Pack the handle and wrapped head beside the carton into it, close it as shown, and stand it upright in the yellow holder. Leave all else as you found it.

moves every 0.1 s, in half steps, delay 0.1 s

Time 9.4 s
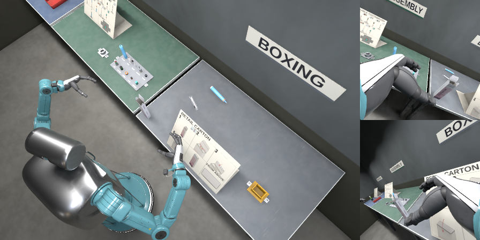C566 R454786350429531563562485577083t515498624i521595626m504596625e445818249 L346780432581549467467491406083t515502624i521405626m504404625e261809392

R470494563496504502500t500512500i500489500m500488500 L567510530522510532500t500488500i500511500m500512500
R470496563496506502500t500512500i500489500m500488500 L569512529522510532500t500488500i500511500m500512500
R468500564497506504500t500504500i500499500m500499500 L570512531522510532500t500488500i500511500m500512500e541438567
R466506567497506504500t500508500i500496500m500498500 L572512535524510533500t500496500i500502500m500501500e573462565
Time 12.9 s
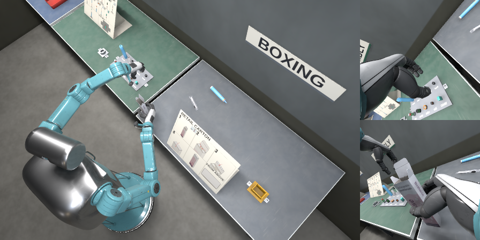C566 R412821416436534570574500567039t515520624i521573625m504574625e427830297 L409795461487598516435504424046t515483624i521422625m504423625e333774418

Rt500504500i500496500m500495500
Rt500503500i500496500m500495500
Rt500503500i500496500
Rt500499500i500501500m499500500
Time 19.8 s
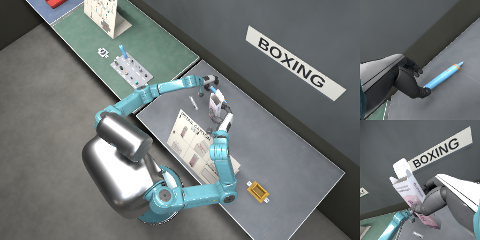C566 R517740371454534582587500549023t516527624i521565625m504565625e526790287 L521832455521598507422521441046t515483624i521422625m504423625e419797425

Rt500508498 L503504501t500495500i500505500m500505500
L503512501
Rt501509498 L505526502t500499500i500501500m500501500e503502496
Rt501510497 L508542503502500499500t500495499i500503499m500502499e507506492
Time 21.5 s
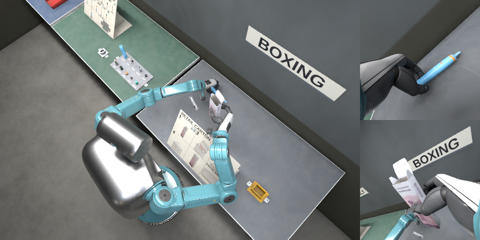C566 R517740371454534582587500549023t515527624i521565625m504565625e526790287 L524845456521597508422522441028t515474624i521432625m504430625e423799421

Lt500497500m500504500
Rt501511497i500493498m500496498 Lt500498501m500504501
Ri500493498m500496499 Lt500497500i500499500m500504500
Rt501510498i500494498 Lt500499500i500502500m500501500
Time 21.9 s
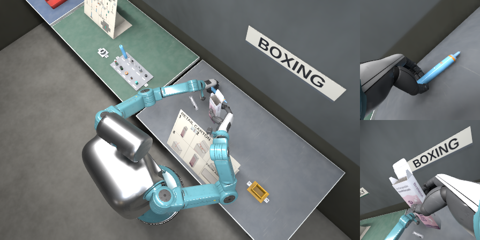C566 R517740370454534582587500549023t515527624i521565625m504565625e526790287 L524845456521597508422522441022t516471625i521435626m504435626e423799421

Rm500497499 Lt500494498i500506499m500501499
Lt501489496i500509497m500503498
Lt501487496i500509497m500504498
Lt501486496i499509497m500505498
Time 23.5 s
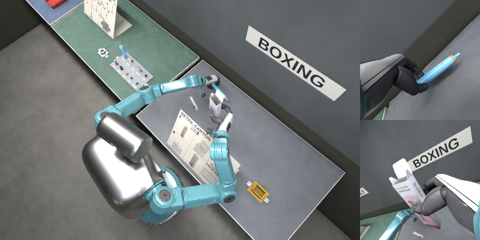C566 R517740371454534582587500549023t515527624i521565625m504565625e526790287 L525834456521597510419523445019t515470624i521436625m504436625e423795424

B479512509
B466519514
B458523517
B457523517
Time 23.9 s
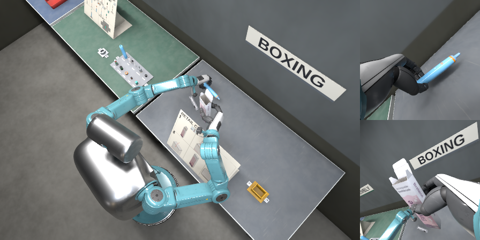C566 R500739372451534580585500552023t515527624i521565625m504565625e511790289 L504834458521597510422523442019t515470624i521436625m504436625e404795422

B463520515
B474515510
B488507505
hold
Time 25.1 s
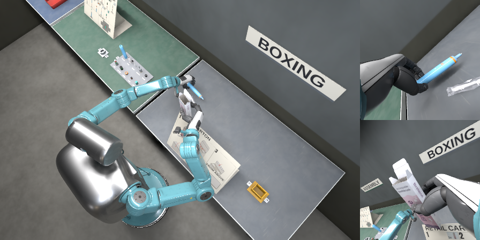C566 R484740373448534579584500555023t515527624i521565625m504565625e499790290 L486834459521597511424523440019t515470624i521436625m504436625e387795419

R480526505496500506500 L499466485507510501500
R463548511494498512500 L499438474513518500500
R450568517493498517500 L496414464518524500500
R445578519492498520500 L496398455522530500500
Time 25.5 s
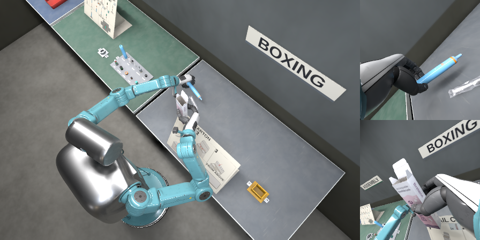C566 R477749375445532577583509555023t515527624i521565625m504565625e496796291 L485822454522596518417528452019t514470624i521437625m504436625e383793423

R442582519490498520500 L495392452523534502500t502487496m500504499
R443580520488498521500 L491390449524536504500e483454526
R444576522489498523500 L489388450525536501500e485450525
R446572521489498523500 L489390450525536501500e490450520
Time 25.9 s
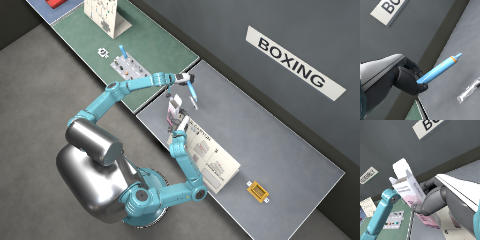C566 R465766380439528574579527555023t515527624i521565625m504565625e488807292 L484798444527592529408533481019t515470624i521436625m504436625e379784428

R447568519489498523500 L489392450526536503500e496448515
R448566516489498523500 L492388451528538502500e499444512
R449566513489498523500 L492388451527538501500e502440510
R452562512488498521500 L489390450528538502500
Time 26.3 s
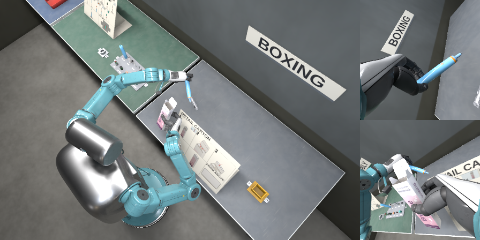C566 R453781383434523571572544553023t515527624i521565625m504565625e480817293 L482774434536585539407533513019t515470624i521436625m504436625e379772431

R456556510489498523500 L488394451528540502500
R461544507488498526500 L483396446529542501500
R468532506488498526500 L474402441530542503500
R480514505487498524500 L465416439530542503500
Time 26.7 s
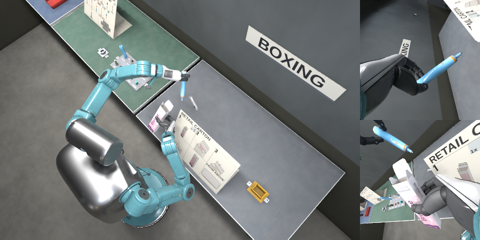C566 R444790385429516568562561549023t515527624i521565625m504565625e473823293 L478752422547576545415524548019t515470624i521436625m504436625e380760431

R491502504488496521500 L459438442528540502500
R497494504493498517500 L461472454519530502500
R501494502494500512500 L468506469508516503500
L479520483501506502500t503487496
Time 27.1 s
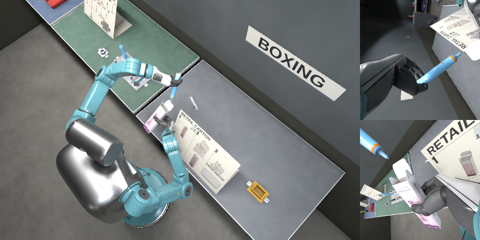C566 R443790386426512567553572546023t515527624i521565625m504565625e472823296 L471745412556570544428514568019t515470624i521436625m504436625e377756432

R501498502t501509498m500498499 L488520493496502502500
L494512496
hold
hold
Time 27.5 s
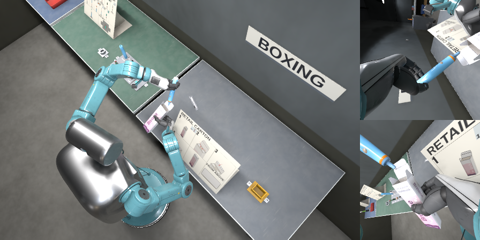C566 R443790386426511567552572546024t515527624i521565625m504566625e472823296 L469747411556571543429515568019t516470624i521436625m504436625e376758433

Ri499494498m500497499
Rt501511498i499493498m500496500
Rm500496499
Ri500493498 L497502499501500502500
L493506499500502504500
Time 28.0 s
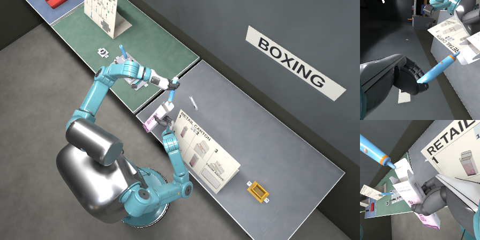C566 R443790386426511567552572546023t515527625i521565625m504565626e472823296 L469747411555571543428515568019t516470624i521436625m504436625e376758433

Rt501508498i500494499m500497499 L488516497496504506500
Rt501507498i500495499 L484530494493504508500
Ri500496499m500498499 L484538490493502508500
Rt501506499m500498500 L487538486494502505500t500487496
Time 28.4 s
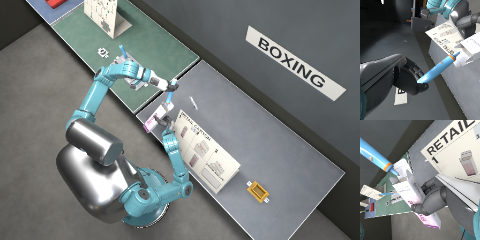C566 R443790386426512567552572546023t516527625i521565625m504565625e472823296 L466751410553575540429513570019t516470624i521436625m504436625e374760433

L489534481498504505500
Rt501508498i500495498 L490528478503506505500
Ri500495499m500497499 L493526470509512509500
Rt500508498i500496499 L495528461513520514500
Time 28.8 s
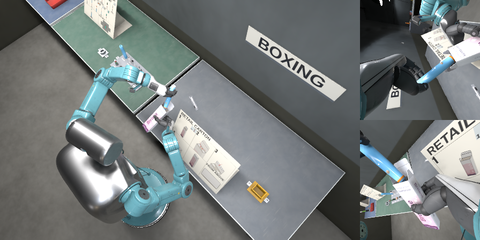C566 R443790386426512567552572546024t516526625i521565625m504565626e472823296 L464759406551577537431512571019t516470624i521436625m504436625e373764434

Ri500495499 L494532454517526516500
L489536454519526517500
L488532461516520515500
L490524474511514508500
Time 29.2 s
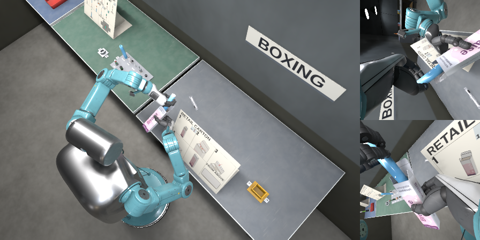C566 R443790386426512567552572546024t516527624i522565625m504565626e472823296 L462766396549578539445493583019t516470624i521436625m504436625e377763432

L493514486504508505500
L497506493
hold
hold
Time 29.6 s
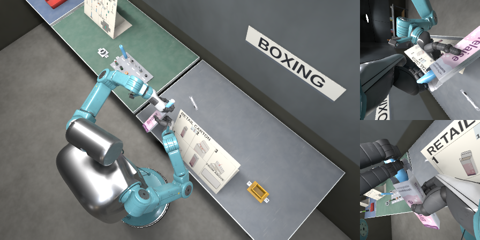C566 R443790386426512567552572546024t516527624i522565625m504565626e472823296 L460769393548578539449489586019t516470624i521436625m504436625e378763432

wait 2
Lt501490497i500507498m500502499
Lt500497499i500502499m500501500
Lt500501500i500499500m500499500
Lt500501500i500499500m500499500
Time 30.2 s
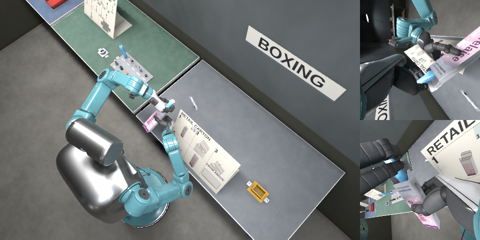C566 R443790386426512567552572546024t516527624i522565625m504565626e472823296 L460769393548578539449489586020t515470624i521436625m504436625e378763432

Lt500502500i500498500m500498500
Lt500502500i500498500m500497500
Lt500505500i500495500m500495500
hold
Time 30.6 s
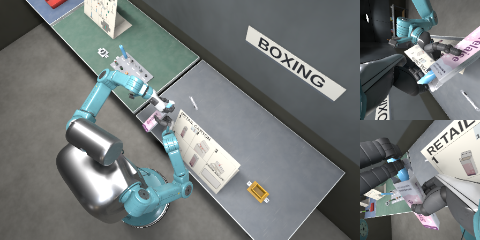C566 R443790386426512567552572546024t516527624i522565625m504565626e472823296 L460769393548578539449489586025t515473624i521433625m504433625e378763432

Lt500504500m500497500
Li500498500
Lm500499500
L499488498
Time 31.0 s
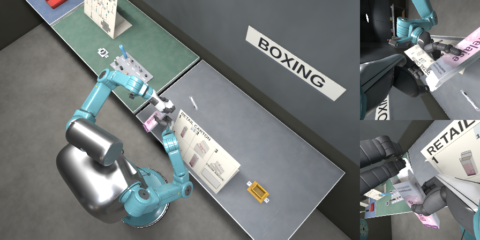C566 R443790386426511567552572546024t515527624i522565625m504566626e472823296 L460769393548578539449489586033t515477624i521429625m504429625e378763432

L499478498500498500500e503476496
R500504496 L508478507496488500500
R500510491 L520488524491476500500
R503514488 L538520548485462501500
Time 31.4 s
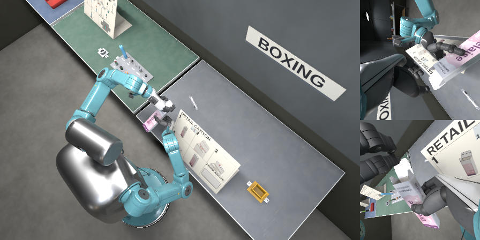C566 R443790386426512567552572546024t515527624i522565625m504566626e471823295 L461765394547579540446490584034t515477624i521429625m504429625e378760432

R508512485 L551552571480450500500
R513506485 L553578579478442500500
R517498485 L549590576478440500500
R521490488 L545600572478442500500
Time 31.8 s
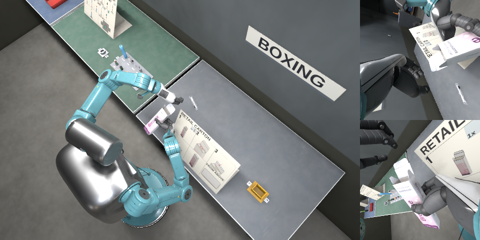C566 R445792382426511567552572546024t515527624i522565625m504566626e472824290 L471778409529586542417501556034t515477624i521429625m504429625e380767431

R523484489 L541606567479442499500
R523482489 L535608565479442499500
R525482488 L534610563479442499500
R526482490 L534612562479444499500
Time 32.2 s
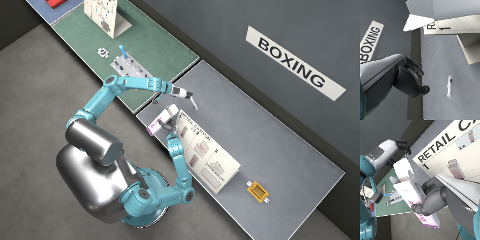C566 R450789380426511567552572546024t515527624i522565625m504566626e475822289 L479800423512593536402507516034t515477624i521429625m504429625e384779427

R526480490 L532614558479444499500
R524478491 L529612557479446499500e532536469
R523480493 L527602552482452500500
R520484495 L519578540488466499500
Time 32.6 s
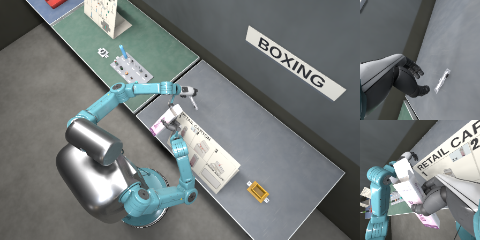C566 R456785377426511566552572546024t515527624i522565625m504566626e479819289 L485824435500597523403505475034t515477624i521429625m504429625e391787420

R514490496 L511550523493478499500
R505494497 L505524511
L504508503499496498500
hold
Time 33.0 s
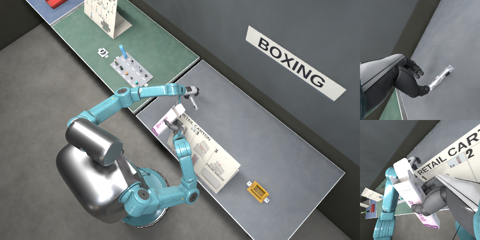C566 R458783377426511566552572546024t515527624i522565625m504566626e480818289 L487833440497598518408504461034t515477624i521429625m504429625e394789417

hold
hold
Rt501507499i499495499m500496498
L498504501
L499512503
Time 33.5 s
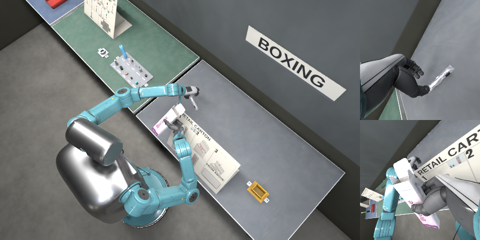C566 R458783377426511567552572546024t515526624i521565625m504565626e480818289 L487834440497598518408504461034t515477624i521429625m504429625e394789417

L500526504500502500500
L499542507
Rt501507499i500496499m500497499 L497550508
Rt501506499 L497546508
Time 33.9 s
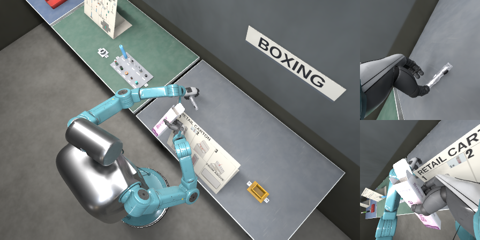C566 R458783377426511567552572546024t515526625i521565625m504565625e480818289 L487840441497598518408504462034t515477624i521429625m504429625e394792416

Ri500497499m500498499 L500536504
L499522503
Rt500505498 L499510503
hold
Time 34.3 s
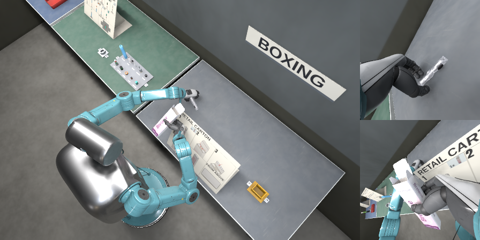C566 R458783377426511567552572546024t516526625i521565625m504565625e480818289 L487847442497598518408504462034t515477624i521429625m504429625e394794414

Rt500506498 Lt500500501
Rt501509498i500495499m501496499
Rt501514497i500492498m501495499
Rt501515497i500491498 Lt500496500i500505500m500505500
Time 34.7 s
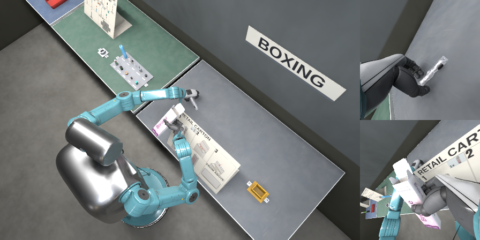C566 R458783377426511567552572546024t515527624i521565625m504565625e480818289 L487846442497598518408504462034t515477624i521429625m504429625e394794414

Rm500494498 Lt500495500i500510500m500510500
Rt501512497 Lt500494500m500505500
Rt501510498i499493498m500495498 Li500505500m500505500
Rt501508498i499494498m500496498 Lt500493499i500502500
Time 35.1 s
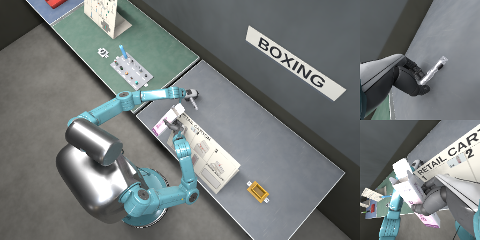C566 R458783377426511567552572546023t515527624i521565625m504565626e480818289 L487846442497598518408504462024t515476625i521437625m504436625e394793414

Rt501507499i500495499 Lt500493499
Rt501506499i500496499m500497499 Lt500495499i500502500
Ri500497499 Lt501492498i500504499m500501499
Lt501489497i500507498m500502499
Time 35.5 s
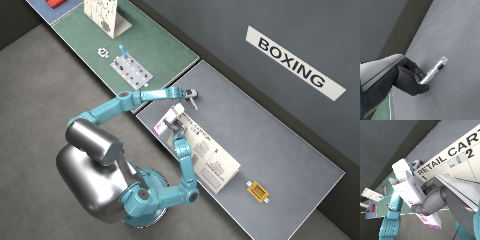C566 R458783377426511567552572546024t515526625i521565625m504565625e480818289 L487846442497598518408504462020t515473625i521438626m504438625e394794414

Rt501506499 Lt501489497
L500500500i500508498m500502500
L500492500
L500472496502504499500t501492498i499507498m500502499
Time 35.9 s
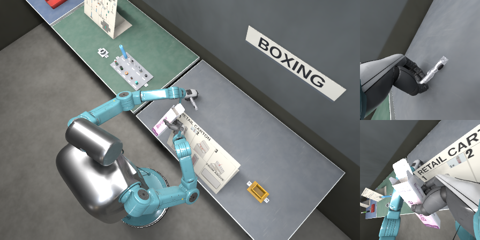C566 R458783377426511567552572546024t515526625i521565625m504565625e480818289 L487846442497598518408504462017t515471624i522439626m504439625e394794415

R497502499 L504444489506510499500t501494499i499506498
R496504497 L505420478513518498500t502494499
R496506495 L508402465519526498500e484466527
R496506497 L508392456525534497500t502492498m500501500e487458528
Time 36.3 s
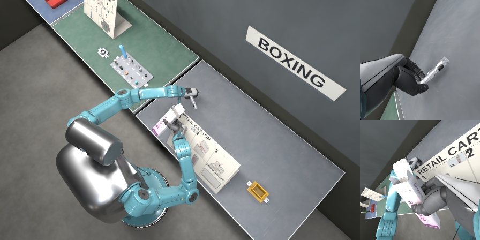C566 R458783376426511566552572546024t515526625i521565625m504565625e480819289 L488833439500597525404508471017t515472624i521439625m504439624e391789419

R496504497 L506388453527538496500t502491498
R498504496 L504388452527540496500t502490498i500507498
L503388450527540496500m500502499
R500500500499498498500 L500388449528540498500t502489497i499508497m500503499
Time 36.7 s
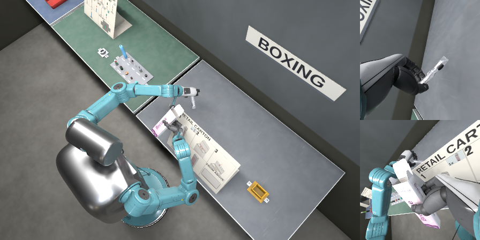C566 R457784376426511567552572546024t515526625i521565625m504565625e479819288 L489809429513590542401514502017t515471624i521439626m504439625e389780424

R500500500 L502390448530542497500
R497502499 L502390448529542495500t501490497e500442509
R497504499 L505390449527540496500t501492498i500507498m500501500e502440504
R497506499 L505390449527540496500e506440499
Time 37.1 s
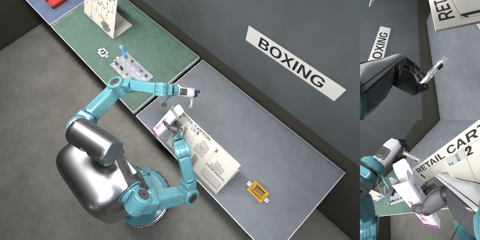C566 R457785376426512566552572546024t515526625i521565625m504565625e479819288 L490784419531578554407513535016t515471624i521439625m504440625e389768426

R497506499 L506392446529540495500t501493499e508440494
L502394444529542495500t501492498m500502499
L498394439531544494500t501493498i499506498m500501499
R505496502499500498500 L491404438531544496500t502492498
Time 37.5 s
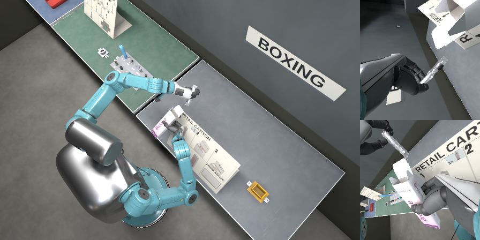C566 R456785376426512566552572546024t515526625i521565625m504565625e479819287 L492760407551565557423505563017t515471624i521439625m504440625e391755424

R512488506 L482416438531544496500t502491498i499507498m500501500
R513486505 L473444444525538497500t502489498i500508498m500502500
R511488504 L469480457517526499500
R506494504 L473506475509514500500
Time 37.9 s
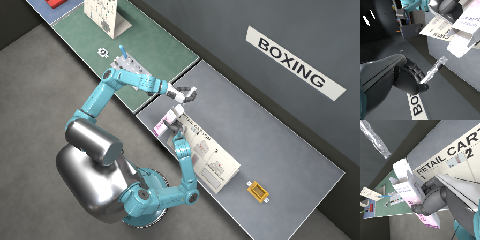C566 R458784376426513566553571546024t515526625i521565625m504565625e480818288 L489745395567552552443493582017t515471624i521439625m504440625e390749423

L481518489503506501500t501494498i500505498m500501499
L491516495t501496499
L497508499t501497499i499504499
Lt501495499
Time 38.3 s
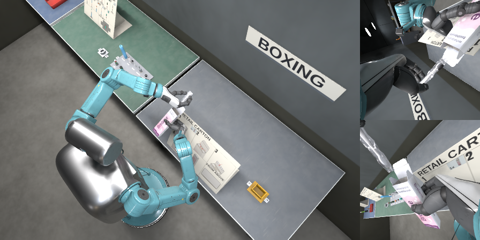C566 R459783377426513566553571546024t515526625i521565625m504565625e481817289 L484747391571550549448489585017t515471624i522439625m504440625e388751425

Lt501493498i499505498
Li500506498
hold
Lt501492498i500507498
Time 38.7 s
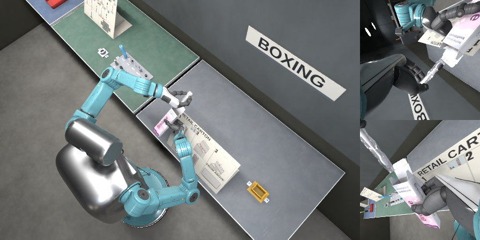C566 R459783377426513566553571546024t515526625i521565625m504565625e481817289 L484747391571551549448489585017t515471624i521439625m504440624e388751425

Rt502507498 L495502498499502498500
L491506495
R500498500 L485514496
Rt501508498i500495499 L482522495496502502500
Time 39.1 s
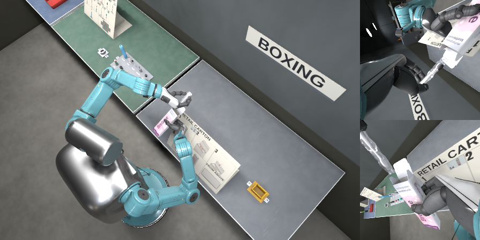C566 R459783377426513566553571546024t516527624i521565625m504565625e481817289 L483748391572550549449490585017t515471624i521439625m504440624e387752426

Rt501511498i500493498m500496499 L481528498494500505500
Rt501512498i500492498 L480530500494500507500
L479534497496500506500
Rt501511497i499493498 L475532494495500504500
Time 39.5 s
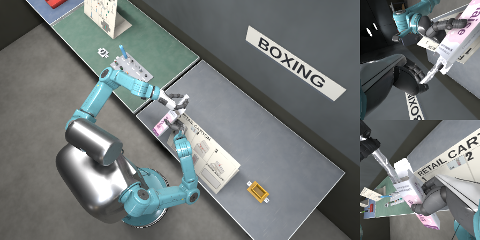C566 R459783377426513566553571546023t516527624i521565625m504565626e481817289 L479754390570554547450491586017t515471624i521439625m504440624e384756428

Rt501509498i499494499 L474532492
Rt500507498i499495499m500497499 L473530491
Rt500506499i500495499 L480522492501500502500
Rt500505499i500496499 L488514493t501491499i499507498m500502500
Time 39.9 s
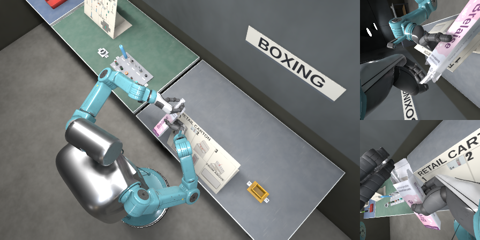C566 R459783377426513566553571546023t516527624i521566625m504565626e481817289 L473761388569556546450492586017t515471624i521439625m504440624e381759430

Rt500505499 L494508496t501492499
Rt500505499i500497499m500498499
Lt501493498i500506498
Rt500504499 Lt501494499i500505499m501500500
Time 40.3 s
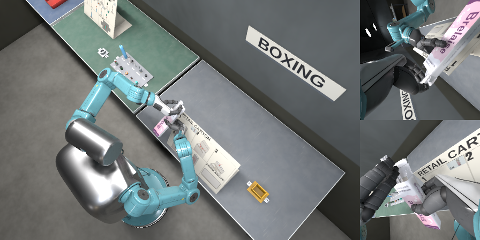C566 R459783377426513566553571546024t515526625i521566625m504566626e481817289 L472763388569556546450491586017t515471625i521439625m504440625e380760431

Rt501505499 Lt499506500i500497500m500497500
Rt501506499i500496499m500497499 Lt499509501i499497500
Rt501508498 Lt498512501m500496501
Ri500495499 Lt498512501i499497500m500494502
